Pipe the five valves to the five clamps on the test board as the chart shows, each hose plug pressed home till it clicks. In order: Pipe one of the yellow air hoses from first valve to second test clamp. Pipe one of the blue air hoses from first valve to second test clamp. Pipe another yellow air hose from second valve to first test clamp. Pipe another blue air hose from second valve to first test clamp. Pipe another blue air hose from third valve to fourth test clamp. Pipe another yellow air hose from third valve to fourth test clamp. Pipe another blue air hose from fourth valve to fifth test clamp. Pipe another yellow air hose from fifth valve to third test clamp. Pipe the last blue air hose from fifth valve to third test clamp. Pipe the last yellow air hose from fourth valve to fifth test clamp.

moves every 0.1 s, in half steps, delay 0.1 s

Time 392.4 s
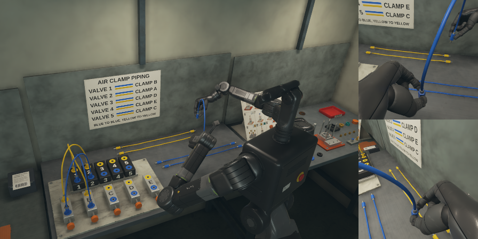C531 R537724648475579444408499540002t515535624i516559626m507545563r489544556l478542551e637692622 L540729579539579548577500437003t516466624i517442626m507455562r490457556l478458550e503737487

B516528558
B518532565
B519535571
B520537576
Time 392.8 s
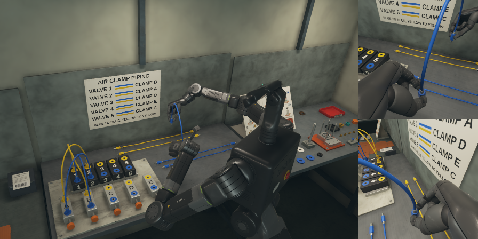C531 R496724629486579440403500522002t515535624i516559626m507545563r489544556l478542551e603692622 L512730562530578554588500452003t516466624i517442626m507455562r490457556l478458550e494737467

B520537576
B519536574
B518535570
B517531564
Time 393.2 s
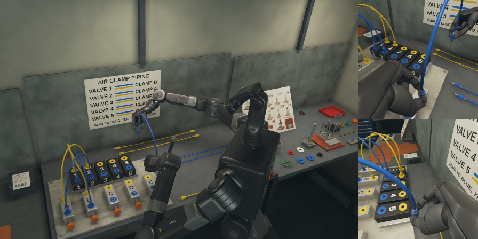C531 R453724596500579438400500500002t515535624i516559626m507545563r489544556l478542551e558692614 L483730535517578560596500473003t516466624i517442626m507455562r490457556l478458550e488737438

B516527557
B513522546
B510517535
B506511522
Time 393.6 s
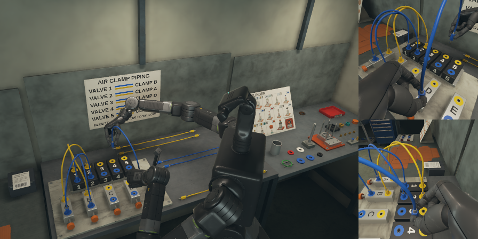C531 R427724567510579440401500483002t515535624i516559626m507546563r489544556l478542551e526692601 L467729511507578562599500489003t516466624i517442626m507455562r490457556l478458550e487737415

B503505510
hold
Rt500517494
hold
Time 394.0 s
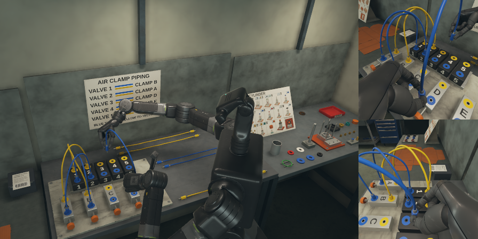C531 R424724562512579440402500481002t515535624i516559626m507546563r489544556l478542551e519692597 L465729507506578562600500491003t516466624i517442626m507455562r490457556l478458550e487737410

hold
hold
hold
hold
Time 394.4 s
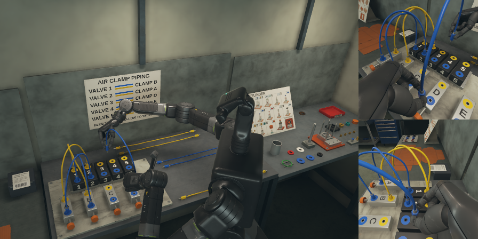C531 R423724562512579440402500481002t514535624i516559626m507546563r489544556l478542551e519692597 L465729508506578562600500491003t516466624i517442626m507455562r490457556l478458550e487737410

hold
hold
hold
R498512485 L496514510497500500500
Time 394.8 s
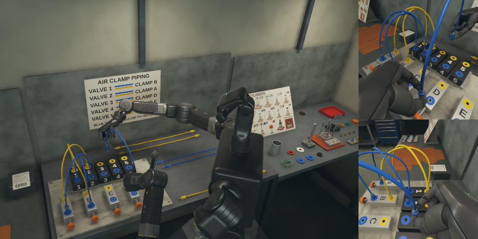C531 R423724563512579440402500481002t514535624i516559626m507546563r489544556l478542551e519692597 L465729508506578562600500491003t516466624i517442626m507455562r490457556l478458550e487737410

R495530469503500500500 L491532525496500502500
R490552451506502500500 L487552545492500503500
R490564442507502501500 L482566553489500503500
R490568445506502500500 L484566548492500503500t501483494i501516494
